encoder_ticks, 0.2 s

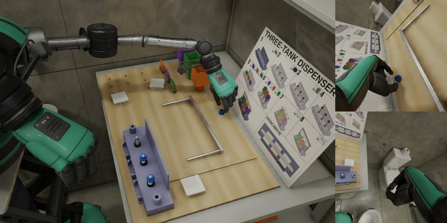R joints 132 74 -72 141 99 -115 88, 312 -237 321, 0 1 -100, 90 -44 -1, 0, tips 15 37 123, 17 49 125, 7 44 68, -10 41 61, -22 40 55. L joints 87 24 -79 37 107 -59 -72, 715 191 42, 22 9 -97, -34 94 1, 15, tips 15 -26 125, 15 -68 126, 6 -44 74, -10 -40 66, -22 -39 59. Torso joints 232. Base. Camera 413 -546 729, 10 73 -68, 99 -14 0
3555,2891,1228,3654,3171,738,3050,0,15,37,123,17,49,125,7,44,68,-10,41,61,-22,40,55,3041,2326,1155,2466,3267,1382,1227,15,15,-26,125,15,-68,126,6,-44,74,-10,-40,66,-22,-39,59,232,0,0,2048

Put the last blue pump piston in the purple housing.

3555,2891,1228,3654,3171,738,3050,0,15,39,122,17,51,125,7,44,69,-10,41,61,-21,40,55,3032,2321,1157,2458,3265,1390,1223,15,15,-25,125,14,-67,126,6,-44,73,-10,-40,65,-21,-39,59,232,0,0,2048
